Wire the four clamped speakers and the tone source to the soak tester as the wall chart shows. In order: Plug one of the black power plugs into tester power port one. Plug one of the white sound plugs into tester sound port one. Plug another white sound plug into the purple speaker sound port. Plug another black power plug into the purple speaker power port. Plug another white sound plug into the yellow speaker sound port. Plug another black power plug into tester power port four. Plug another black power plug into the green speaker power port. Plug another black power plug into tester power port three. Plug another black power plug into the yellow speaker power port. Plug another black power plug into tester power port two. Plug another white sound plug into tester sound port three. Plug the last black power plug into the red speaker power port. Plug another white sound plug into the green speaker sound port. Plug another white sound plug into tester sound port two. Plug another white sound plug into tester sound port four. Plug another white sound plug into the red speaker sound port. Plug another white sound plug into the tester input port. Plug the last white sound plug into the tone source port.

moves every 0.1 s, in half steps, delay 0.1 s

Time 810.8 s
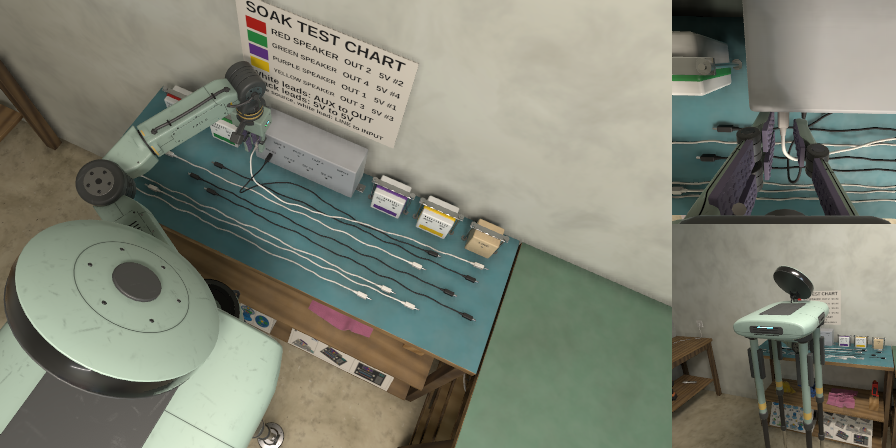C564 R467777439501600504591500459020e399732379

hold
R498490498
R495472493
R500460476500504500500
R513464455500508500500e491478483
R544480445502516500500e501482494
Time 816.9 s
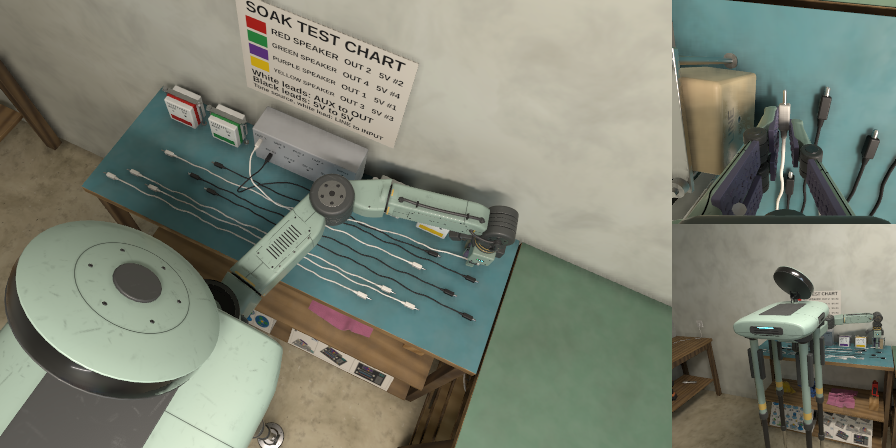C564 R607795371507599509473510404010e515739379

R394488532494432499500e407482557
R386492536492428499500e401480552
R386492536492428499500
R386492536494426499500
R386492536494426499500e395486530
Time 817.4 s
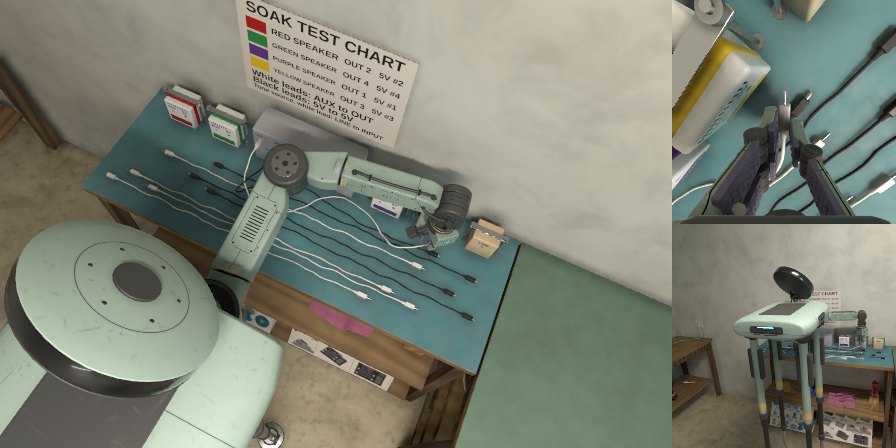C564 R579792380505600508533506406010e490733393

R386492536494426501500e392478521
R386492536494428499500e391478513
R394494532494432499500e396488508
R406494531494438499500e407492502
R434496530496454501500e435492498
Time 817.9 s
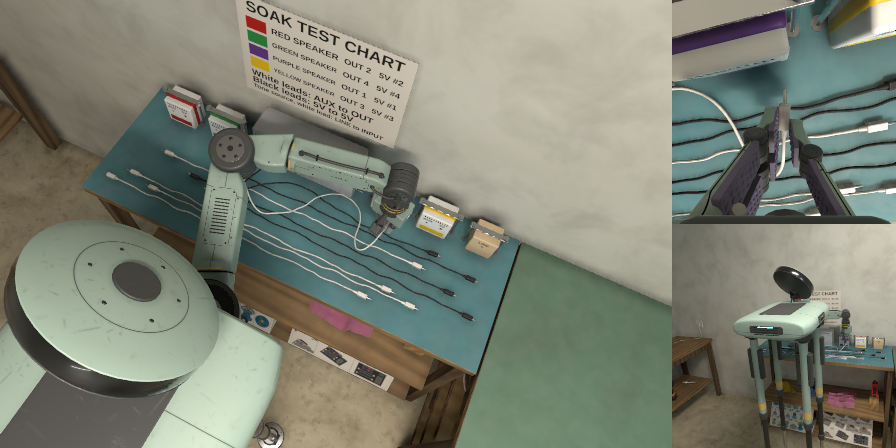C564 R551790390503600505583501444010e462729399

R468498531498474500500
R492502529498488500500
R504504526
R504502516
hold
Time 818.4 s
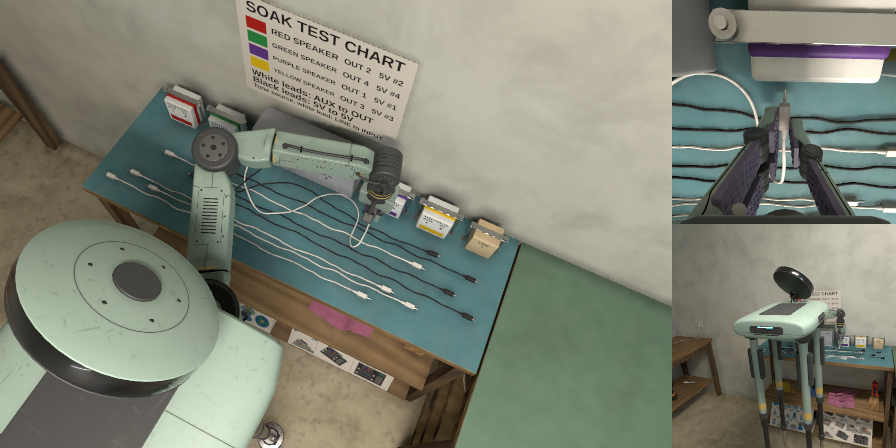C564 R545790397502600503591499460010e453729399

R500500500
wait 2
R500500502
R503500504
R505500509
R506500513
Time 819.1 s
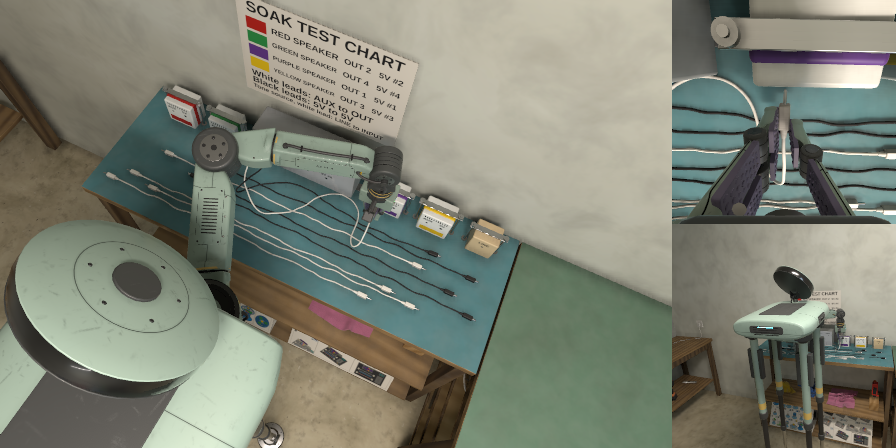C564 R545790398502600504591499459010e453730399

R506500513
R506500513
R506500513
R507500517
R507500517
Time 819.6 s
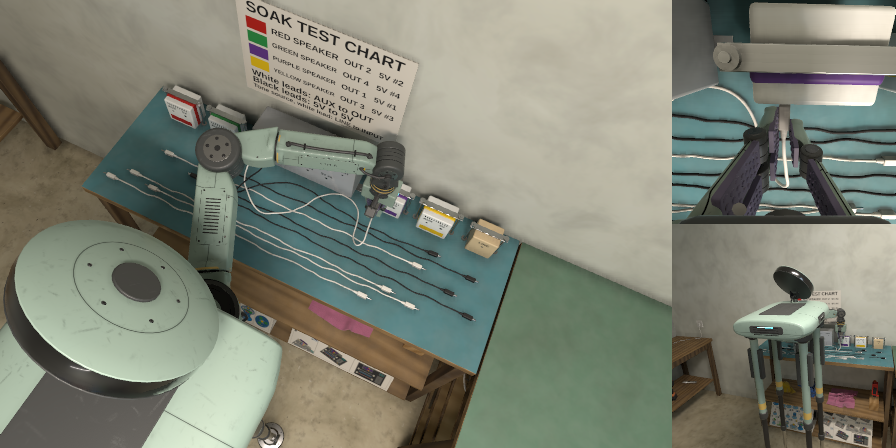C564 R547790401502600503591500459010e455730400

R509500519
hold
hold
R500500502e500492498
R497502496e495488497
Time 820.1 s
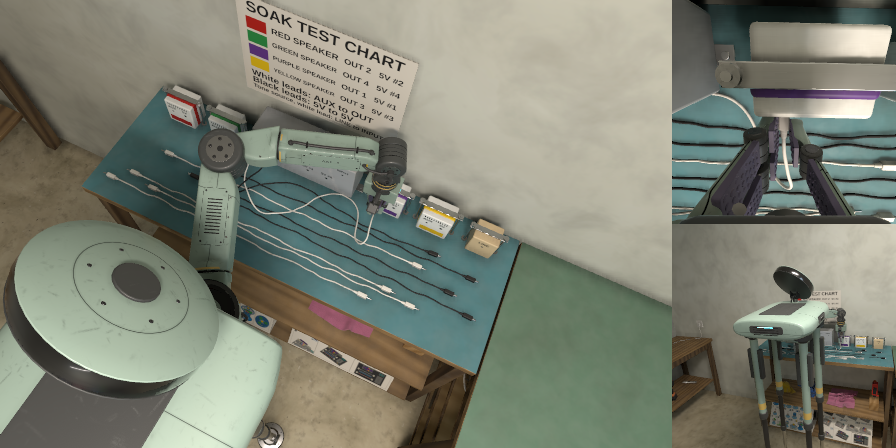C564 R547790403501600503591500459010e456731400

Re496494499
R497500496
hold
hold
R497500496500500502510
hold
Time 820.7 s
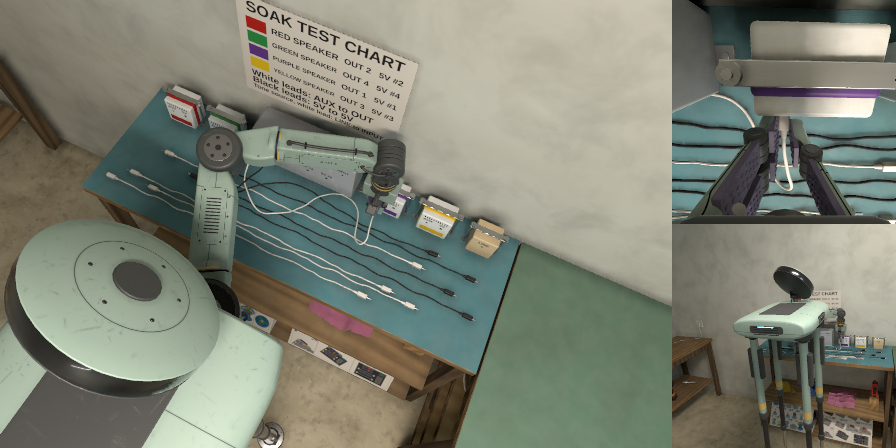C564 R547790402503600504591499459010e455730400

hold
hold
hold
hold
R499490496
R497470490
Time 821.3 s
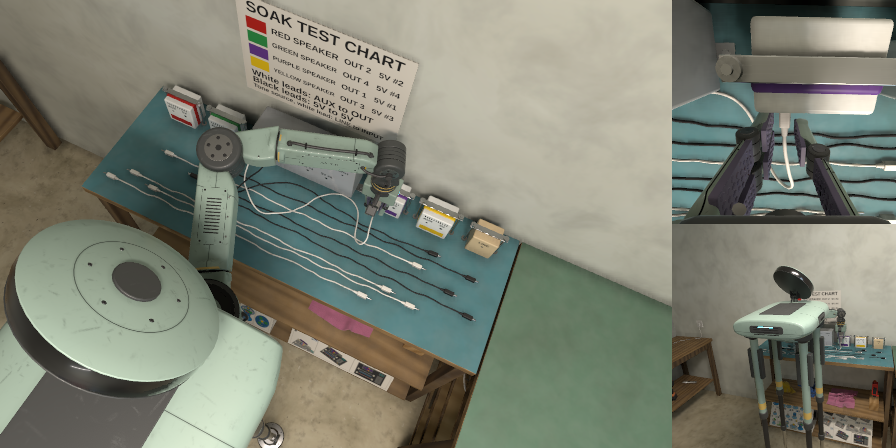C564 R547790402502600504591500459020e455729400

R499460478500506500532
R504466463498516500500
R522480456498534500500
R541494461500556500500e541508502
R558504467500570500500e557512501
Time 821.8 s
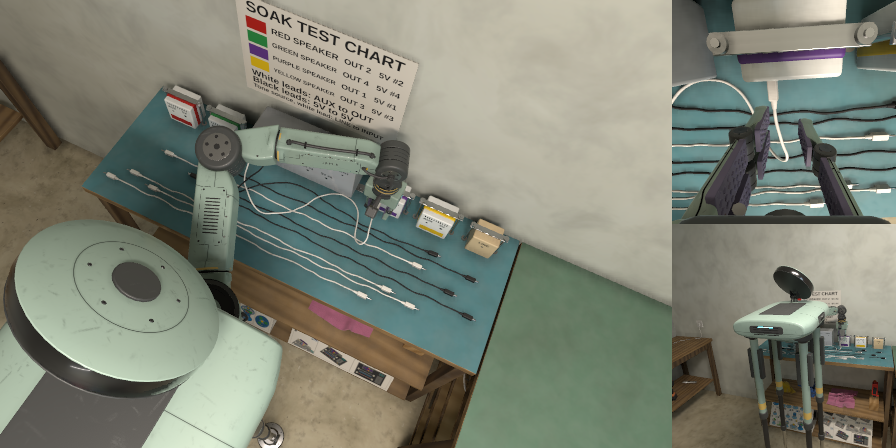C564 R548782395503600504586500448033e457727399

R562510470500574502500e563518501
R566512470500576500500e567522500
R568510469500576500500e566520496
R566510470500574500500e568518492
R566510470500576500500e567522490
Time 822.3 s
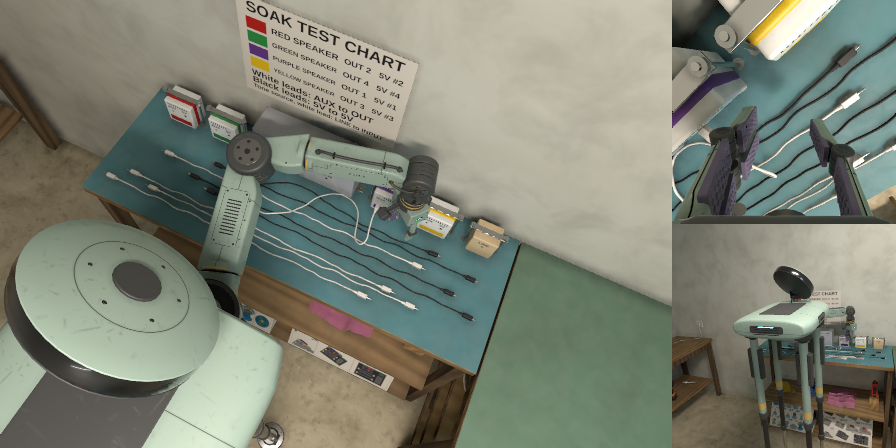C564 R564784387503600501535500406052e473731398

R565510472500576500500e565518486
R564510470500576500500e564520484
R555514475500564498500e550520486
R536522484500538498500e533518491
R519522493502518500500e514514496
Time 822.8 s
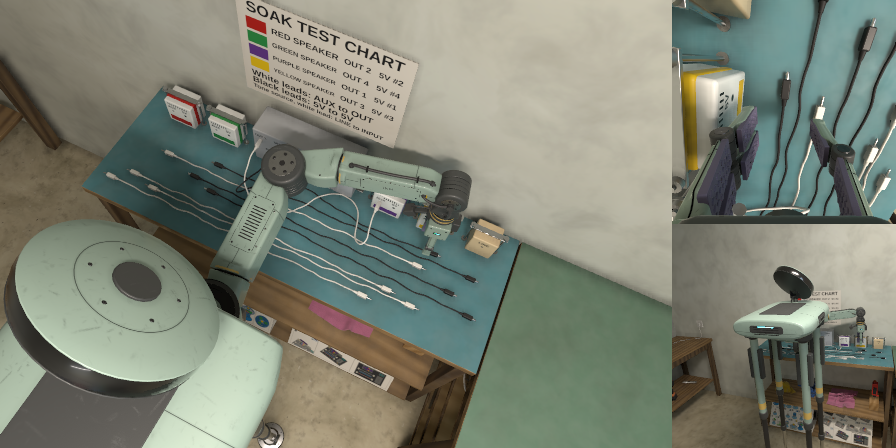C564 R581787379503600498470499405052e490737394

R508510497502506500500e506502497
hold
hold
hold
hold
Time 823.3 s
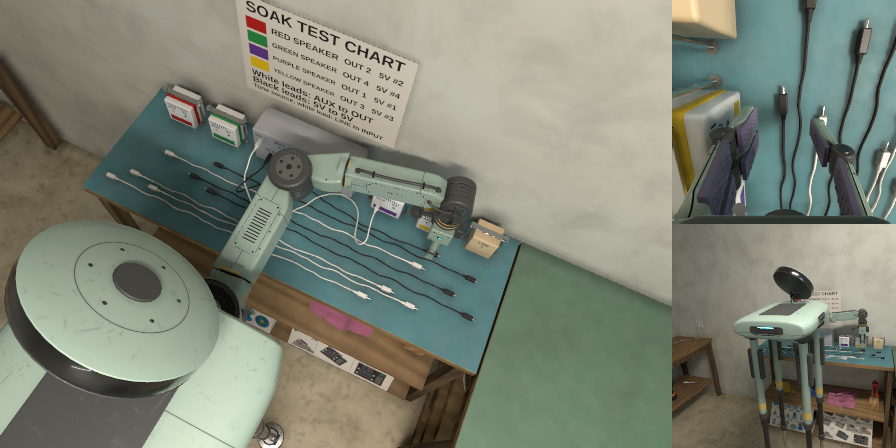C564 R583790378503600499462500407052e493738393

R500514500500500500468
R500528500
R500538502
R500538502500498498500
R500534500
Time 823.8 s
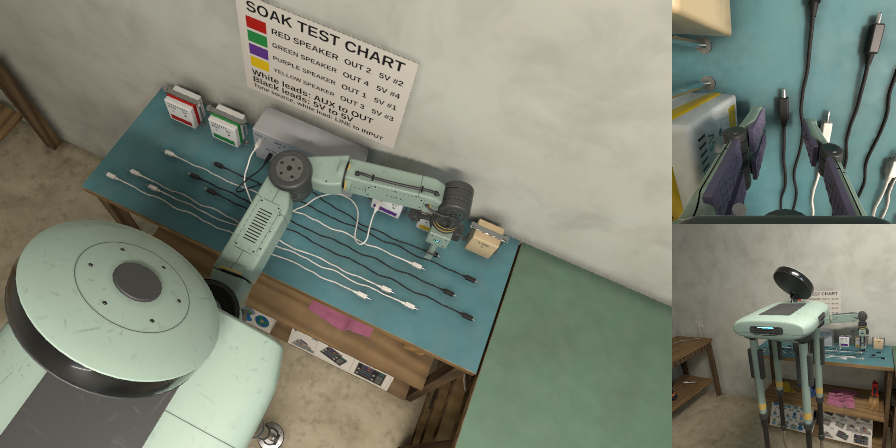C564 R583796378503600499462500407033e493741394

R500528498500500500500
R500516498
hold
hold
R500498500500500500480
hold
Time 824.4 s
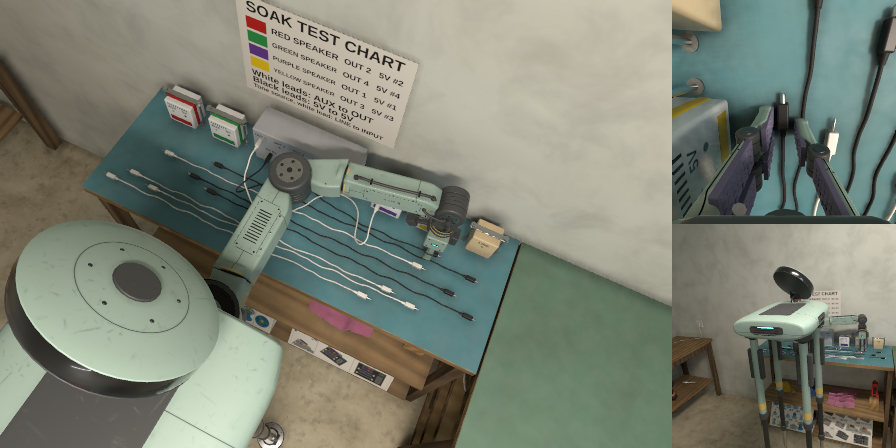C564 R583801378503600499463500407020e492744395

hold
hold
hold
hold
hold
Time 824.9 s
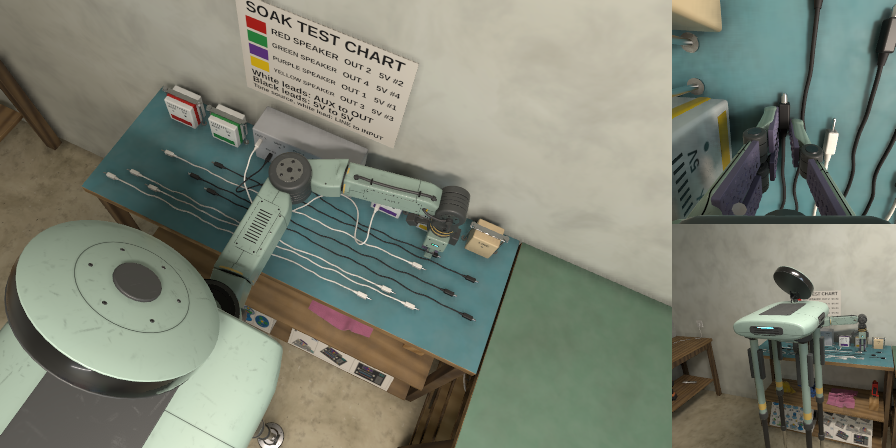C564 R583800378503600499463500407010e492744395

hold
hold
hold
R496482503e492488501
R489464506500496500500e488476502
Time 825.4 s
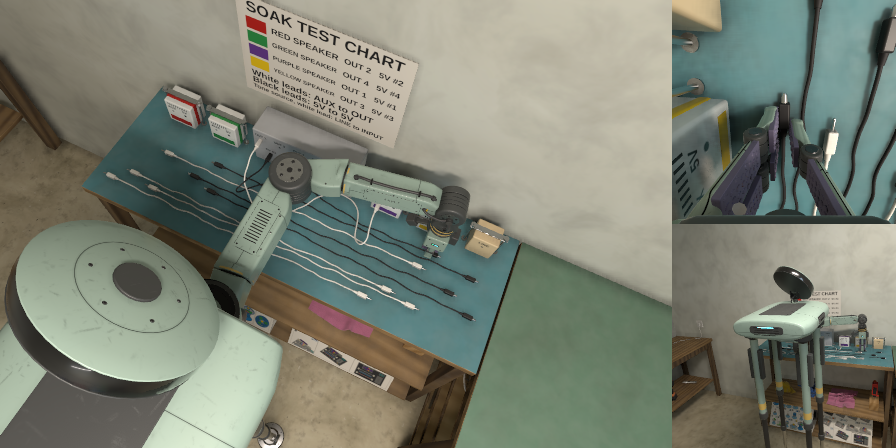C564 R583800378503600499463500407010e492744395

R477456508500478500500e475474506
R467458511500458500500e469470507
R460464514498444500500
R453468513498434500500
R451472513500430500500e455476509
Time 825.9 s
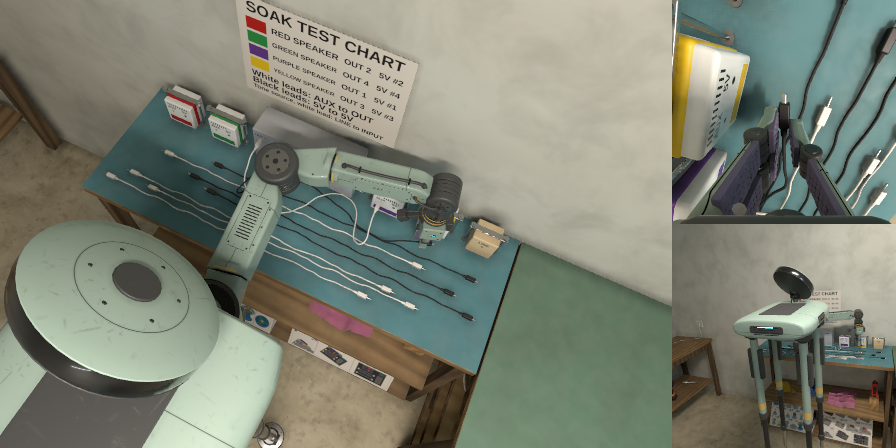C564 R575790381504600500495500400010e486737396

R453476513500430500500e454470505
R452478515498428500500e452470503
R446484516498428500500
R444490519500428502500
R448500518500430502500
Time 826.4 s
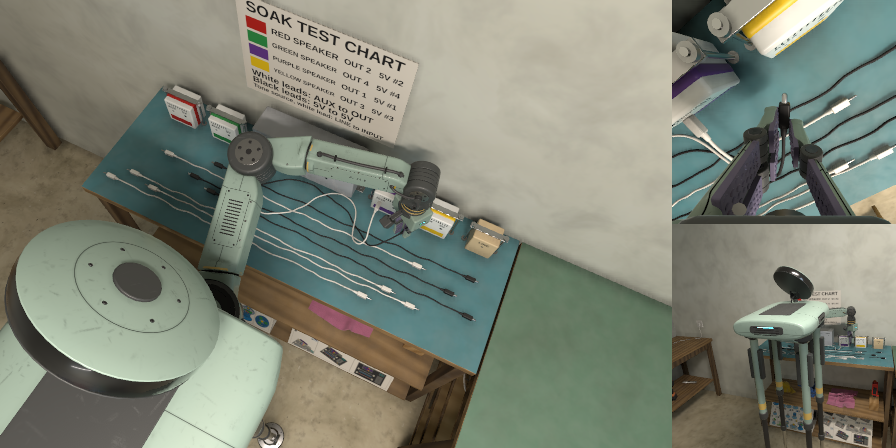C564 R562784385504600502557500418010e472730398

R456514519498432500500e458486500
R465526520498436500500
R481524523500454500500
R496518525500474500500
R506510525
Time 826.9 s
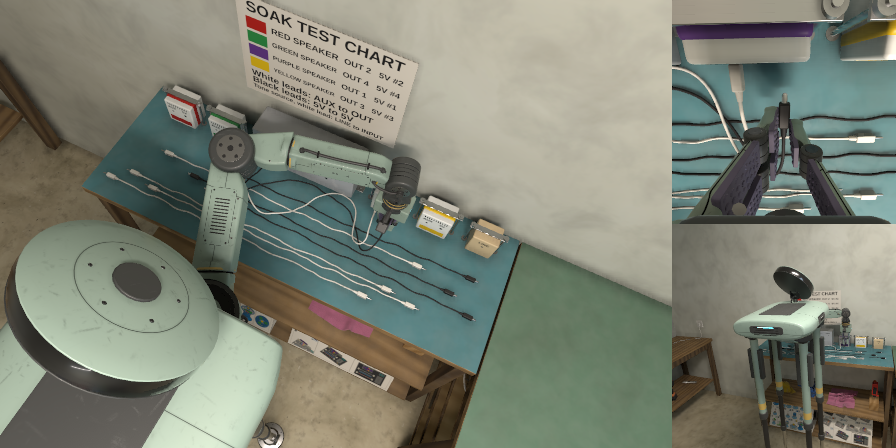C564 R553788390502600503590500457010e462728399

R508508523
R506504515
R503500506502500500500
hold
hold
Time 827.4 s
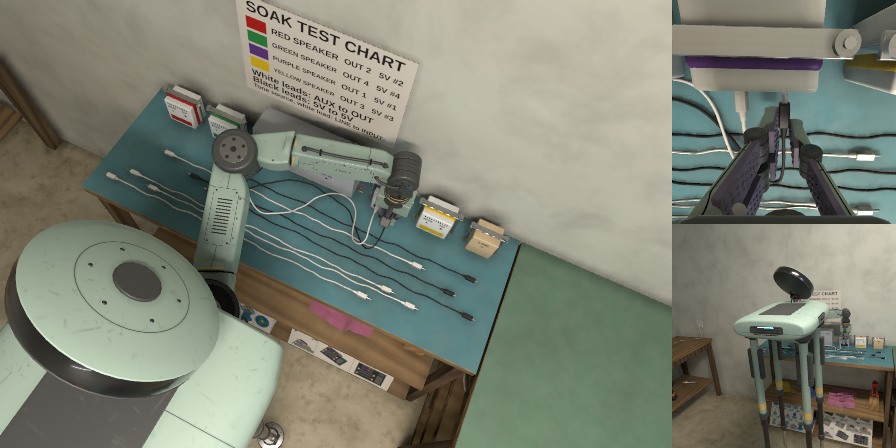C564 R555789394502600504591500460010e463730399

R500500502
R501500506
R503500508
R504498512
R504498512
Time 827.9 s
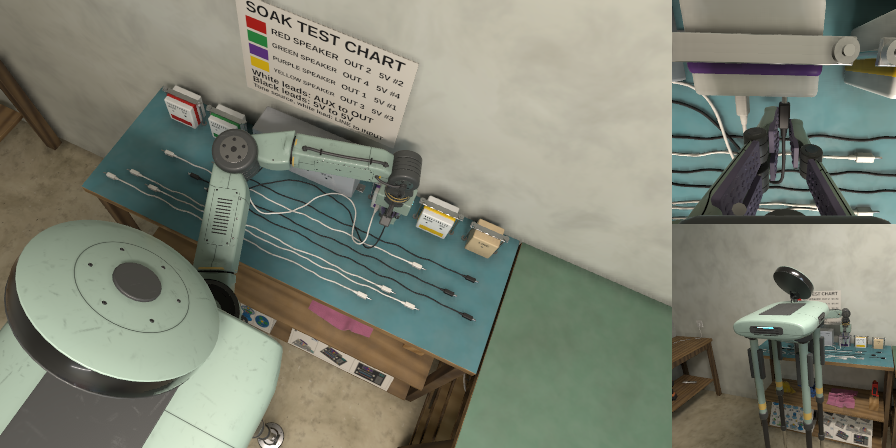C564 R555789395502600504591500459010e464730399

R506500511
R506500513
R506500513
R506500515
R509500517
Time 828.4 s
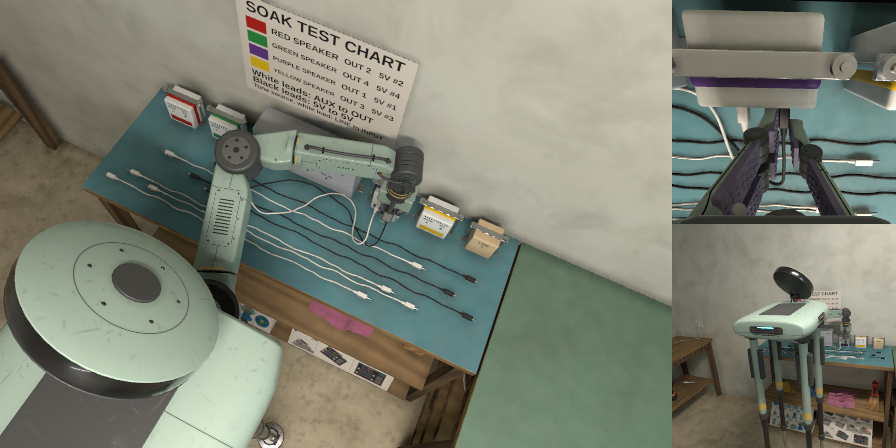C564 R556789397501600503591500459010e465731399

R509500517
R506500515
R501500504e496492499
R498500498e494492499
R497500496e496494499
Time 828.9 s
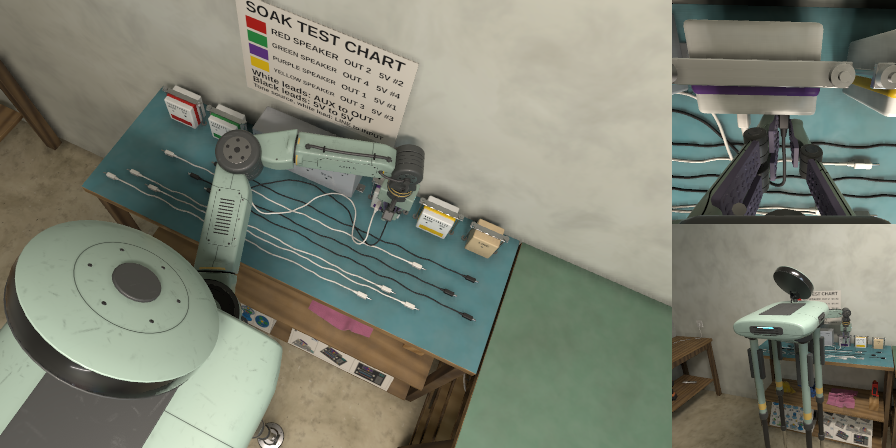C564 R556789398502600503591500459010e465730399

hold
hold
hold
R497498496498500500510
hold
R500500498
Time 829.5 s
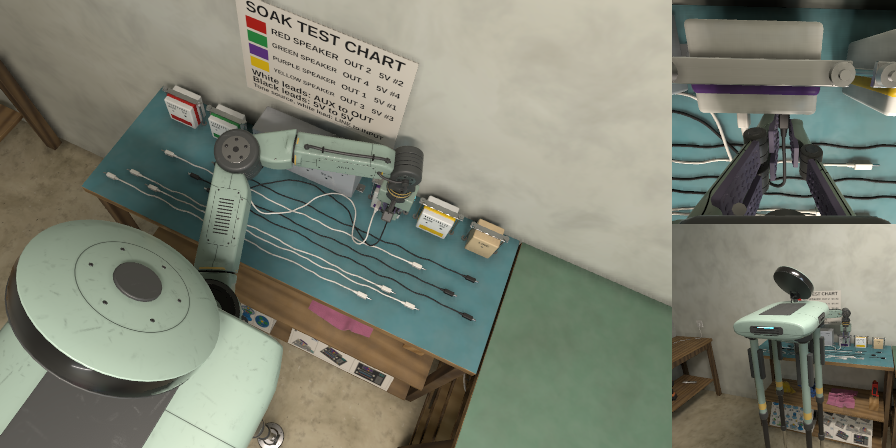C564 R556789398502600504591499459011e464730399

hold
R500492498
R497474492
R495462479500502500532
R494464460500506502500
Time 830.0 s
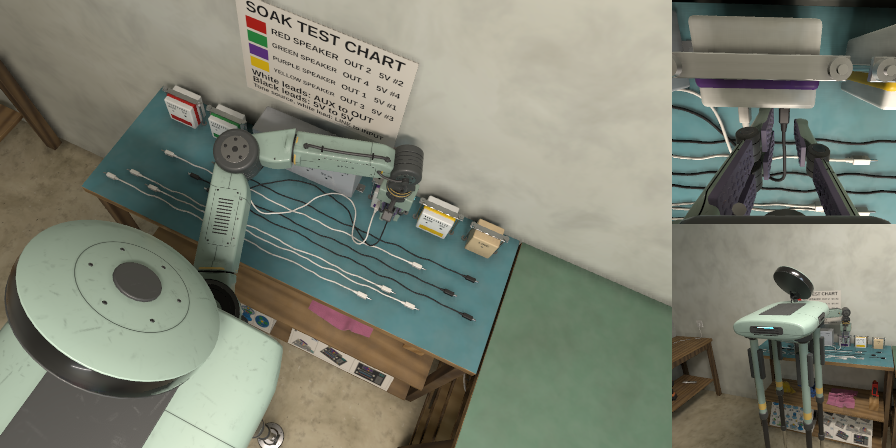C564 R556787397502600503591499459020e464729399

R501474455500522502500
R512490462500546500500e512496498
R521500466500564500500
R525504466500570500500
R527506466500568500500
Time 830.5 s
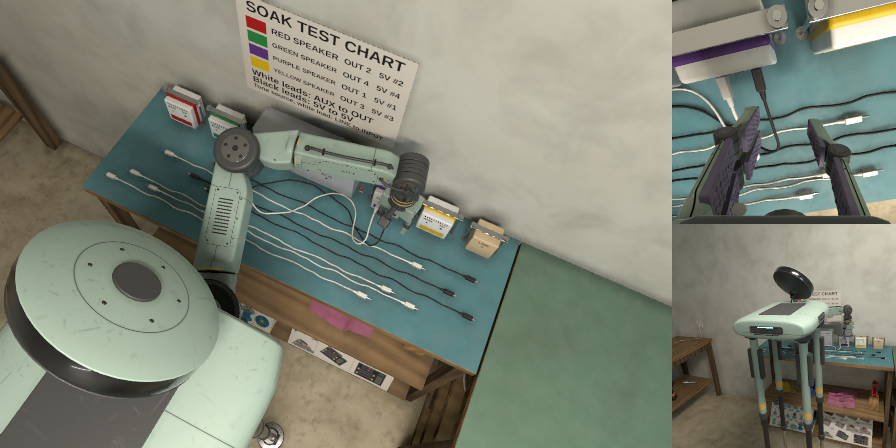C564 R557781387503600503575500434052e466727398

R529508465500570500500e532514499
R527506467500568500500
R526506470500568500500
R527508467500570500500
R527510467500568502500e534516497
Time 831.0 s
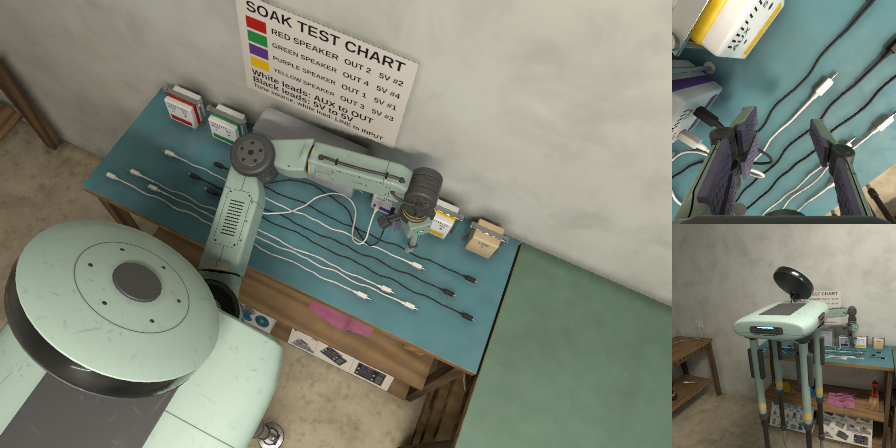C564 R564783378504600501521500402052e474732398

R529514465500568500500e536514495
R526518470500568500500e532516495
R519522477500556500500e526516496
R512524484500532500500e514518500
R507520491500514500500e508516501
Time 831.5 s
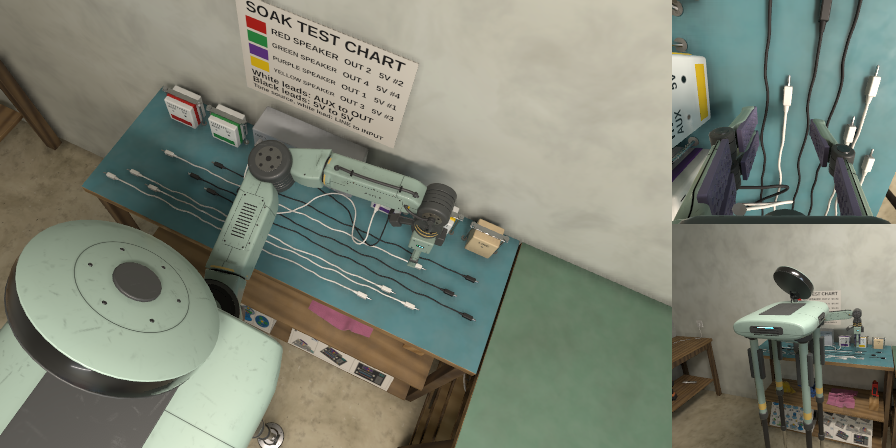C564 R571787370503600499462500407052e483737397

R504510497e504504499
R500504500
hold
hold
hold
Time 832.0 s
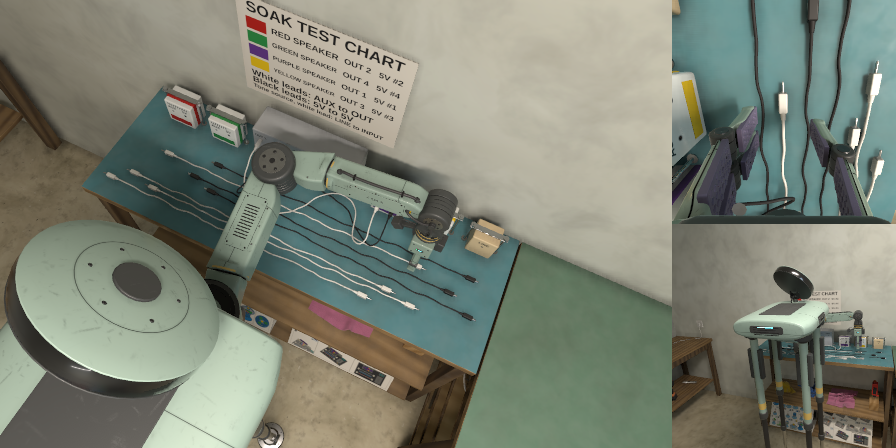C564 R572790369503600498456500410052e484738397

R502514500500498500468
R502530500
R502540500
R502538500
R502534500
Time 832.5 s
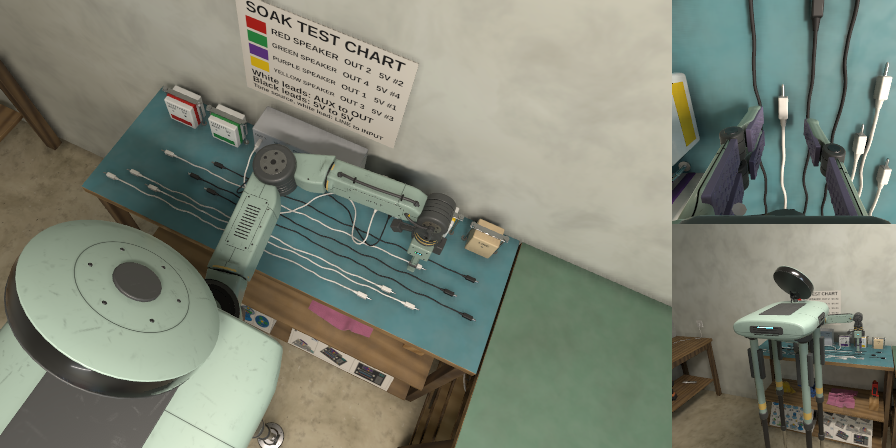C564 R572795369503600498457500410036e484741397

R500530500
R500518500
hold
hold
R500500500500500500480
hold
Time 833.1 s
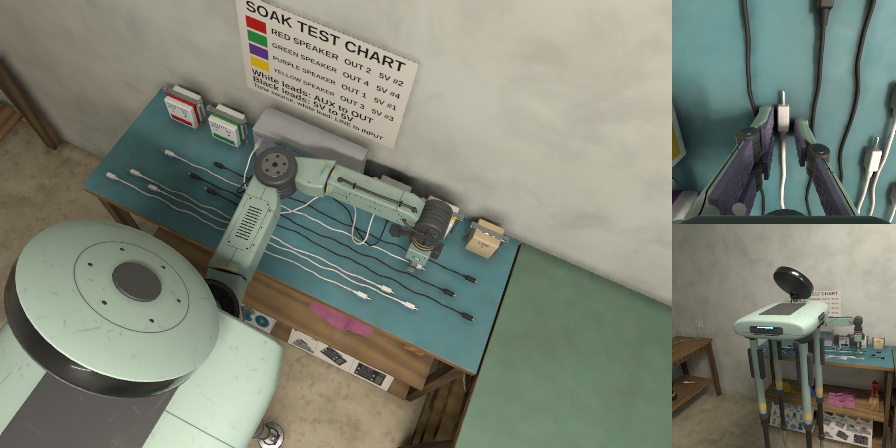C564 R572801369503600498457500410020e484745398

hold
hold
hold
hold
hold
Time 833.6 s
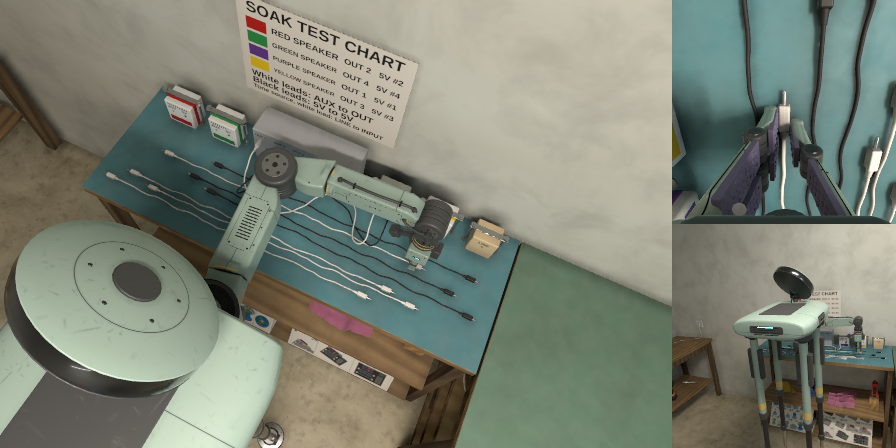C564 R572801369503600498457500410010e484745398

hold
hold
hold
R496480503e492486501
R493460505500496500500e490472500
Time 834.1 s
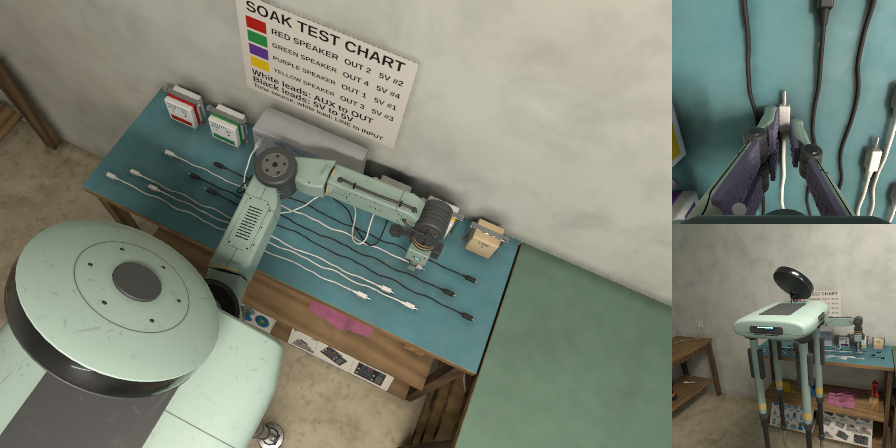C564 R572801369503600498457500410010e484745398

R493448507500476500500
R495452509500456500500
R500456512500440500500
R502462512500430500500e499468494
R504470512500426500500e499470494
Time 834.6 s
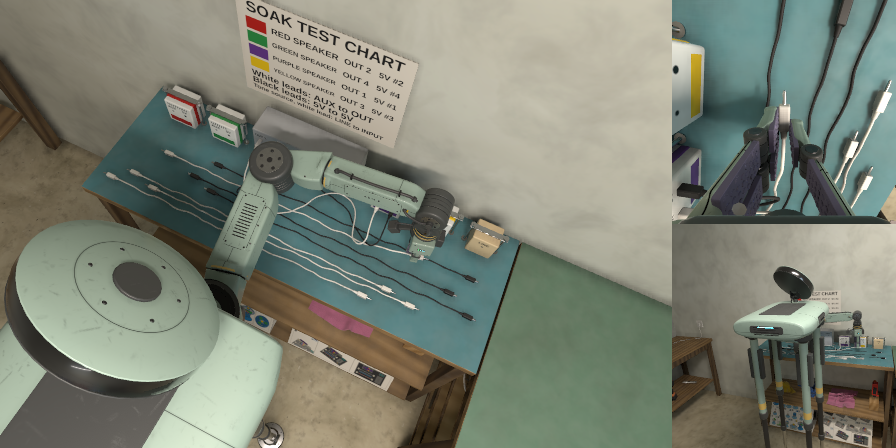C564 R571790371504600499484500401010e483738397

R504478514500426500500e501474494
R504488516500426500500e501478494
R504496516500428500500e501484496
R506506515500428498500e503486495
R506512515500426498500
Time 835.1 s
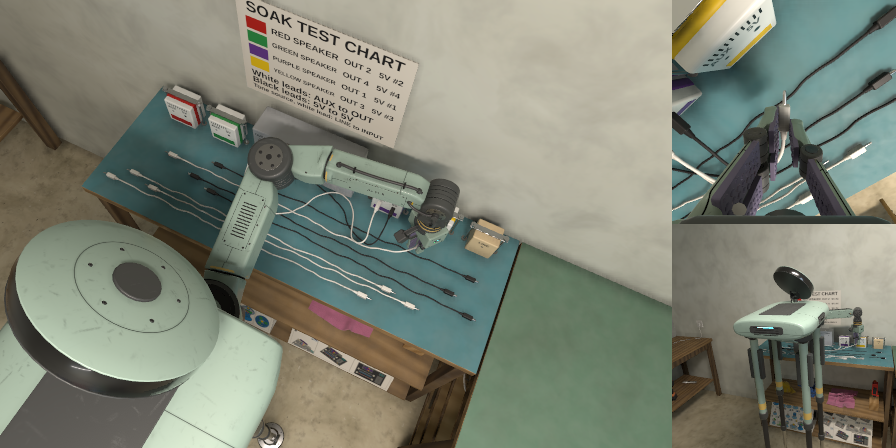C564 R572785375503600502549500413010e483731396

R505518517500428500500
R507518517500436500500
R507516519500454500500
R509512521500476500500
R510508525500490500500e506502499
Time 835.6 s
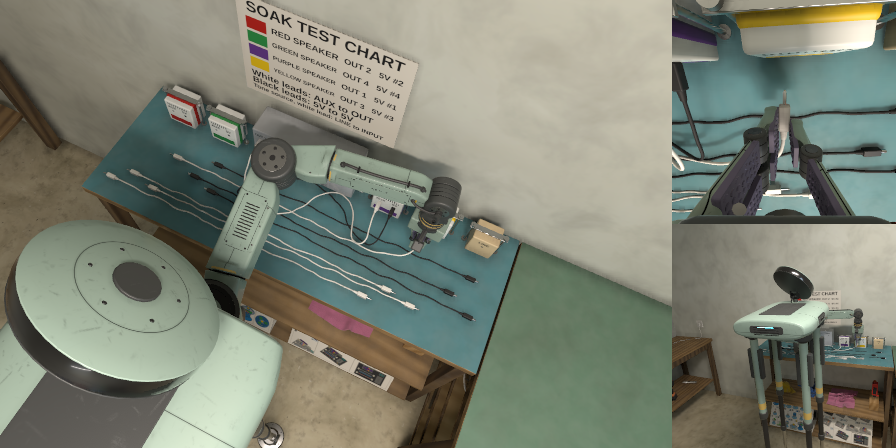C564 R574789379502600503589500455010e484731395

R510506525e506496497
R506502515e502496498
Re500502500
hold
hold
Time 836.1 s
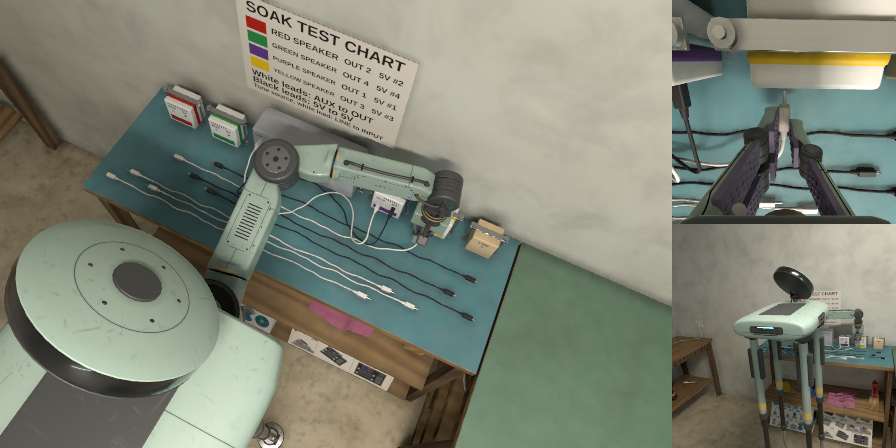C564 R576790384502600503591500459010e485731395

R500500502
R503500504
R503500508
R504500512
R506500513
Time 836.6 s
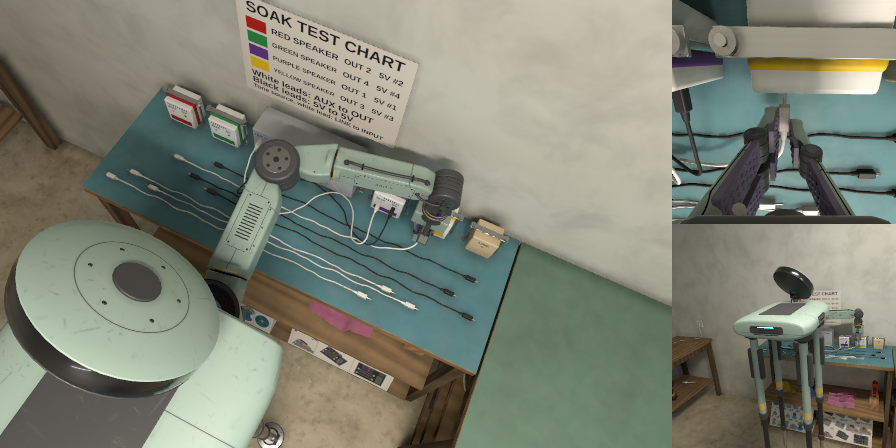C564 R576790385502600503591500459010e486731395

R506500513
R506500513
R507500517
R509500519
R509500519
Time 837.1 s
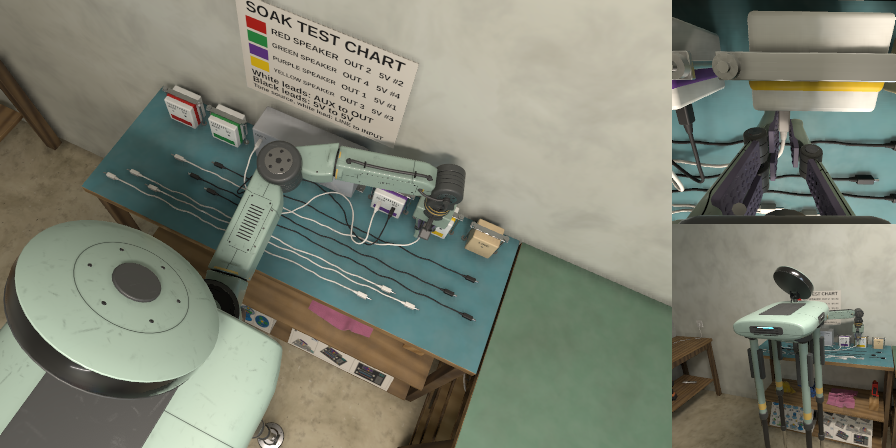C564 R578790387501600502591500459010e487732395

hold
hold
R500500502
R497500496
hold
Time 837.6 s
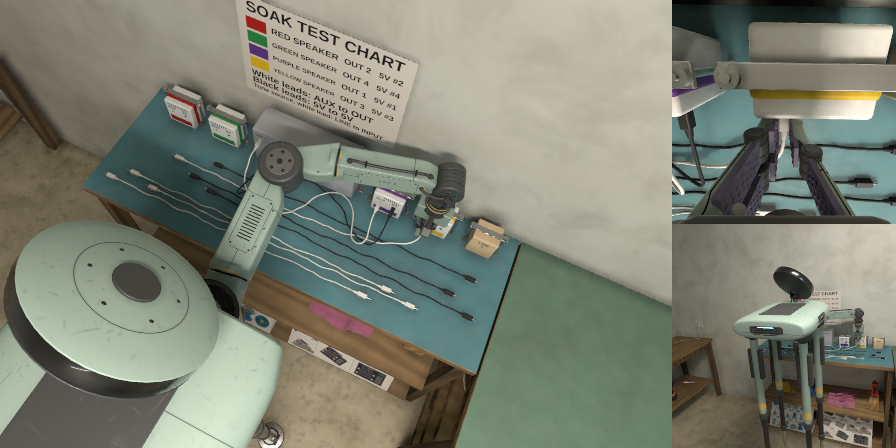C564 R578790389501600503591500459010e487733394

hold
R499500496500500500510
hold
hold
hold
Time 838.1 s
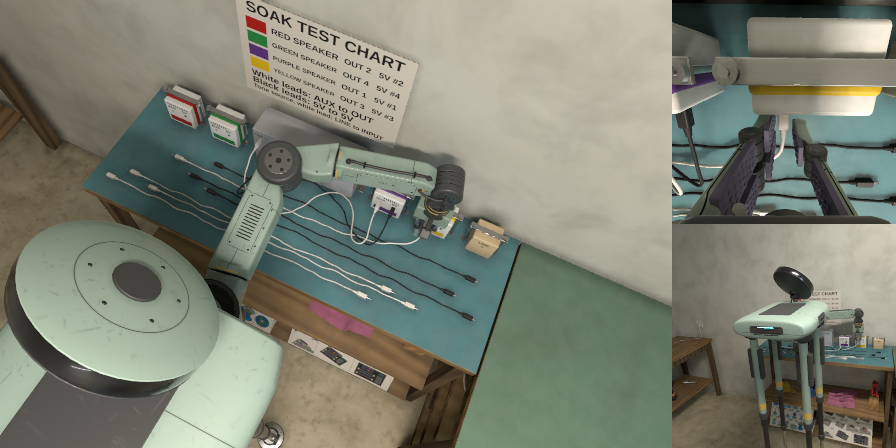C564 R578790388502600504591500459020e487732395

R498496500
R497482496
R496466488500500500532e497476494
R497462470500504500500
R502466457500512500500
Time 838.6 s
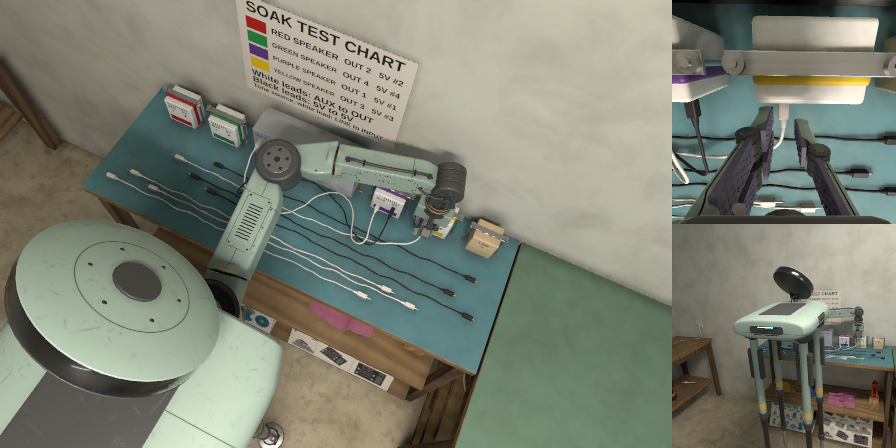C564 R577786386502600504591500459023e486730394

R516480457500534500500
R531494467500556502500
R542504469498568502500e542510485
R546506469498568500500
R548504468500570500500
